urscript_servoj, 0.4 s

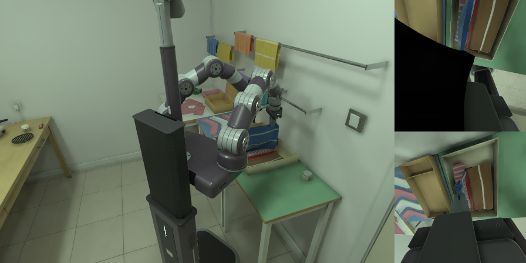R joints -8 50 6 72 4 40 39, 605 -97 237, 19 8 -98, -53 -83 -17, 2. L joints -31 31 21 86 -14 44 8, 453 -6 243, 8 14 -99, -54 -83 -16, 2. Torso joints 792. Base. Camera -573 -630 927, 61 61 -50, 68 -73 -6
servoj([-0.1476, 0.8686, 0.1114, 1.2595, 0.0765, 0.7021, 0.6728]) # right
rq_move(249) # right
servoj([-0.5455, 0.5438, 0.3633, 1.4959, -0.2373, 0.7595, 0.1469]) # left
rq_move(249) # left
set_torso([0.792])
set_base([0.000, 0.000, 0.0000])

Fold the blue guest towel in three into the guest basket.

servoj([-0.1190, 0.8401, 0.1337, 1.3067, 0.0778, 0.6780, 0.6410]) # right
rq_move(247) # right
servoj([-0.5831, 0.5515, 0.3688, 1.4930, -0.2145, 0.7490, 0.1697]) # left
rq_move(247) # left
set_base([0.000, 0.000, 0.0003])
